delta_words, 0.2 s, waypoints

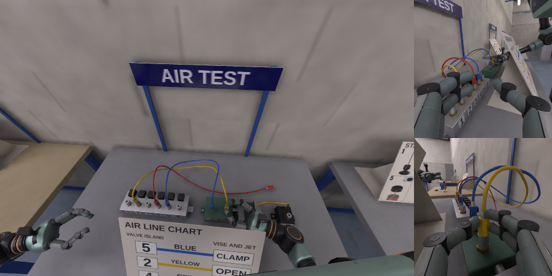R 87 632 213, -89 -2 45, 45 -7 89, 7, tips 0 -12 144, 12 12 146, -12 13 146. L -405 557 139, 95 -1 30, 30 8 -95, 28, tips 0 23 145, 12 -22 147, -12 -22 146. Base. Camera 739, 0 72 69, 100 0 0

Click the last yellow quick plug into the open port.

R left 1 up 4 away 1 tipaway 0 close 7t500527484i500477489m500476488 L away 1 close 1t500501500i500499500m500500500 B500500500
